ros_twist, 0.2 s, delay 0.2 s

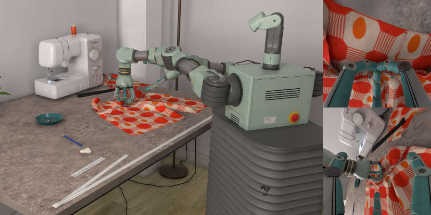R 628 280 133, 58 73 -37, -23 -29 -93, 142, tips 0 -82 147, 71 42 146, -71 41 147. L 636 416 10, 2 1 -100, 96 -28 2, 0, tips 0 6 135, 6 -3 136, -10 -6 135. Camera -1221 874 655, 89 -31 -33, -33 -95 2

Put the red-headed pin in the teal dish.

right_twist: {linear: {x: 0.000, y: 0.000, z: 0.000}, angular: {x: 0.00, y: 0.00, z: 0.00}}
right_gripper: {position: 0.142}
right_thumb: {thumb_x: 0.000, thumb_y: 0.000, thumb_z: 0.000}
right_index: {index_x: 0.000, index_y: 0.000, index_z: 0.000}
right_middle: {middle_x: 0.000, middle_y: 0.000, middle_z: 0.000}
left_twist: {linear: {x: 0.000, y: 0.000, z: 0.000}, angular: {x: 0.01, y: -0.02, z: -0.03}}
left_gripper: {position: 0.002}
left_thumb: {thumb_x: 0.000, thumb_y: -0.011, thumb_z: -0.009}
left_index: {index_x: -0.013, index_y: 0.007, index_z: -0.013}
left_middle: {middle_x: 0.016, middle_y: 0.008, middle_z: -0.016}
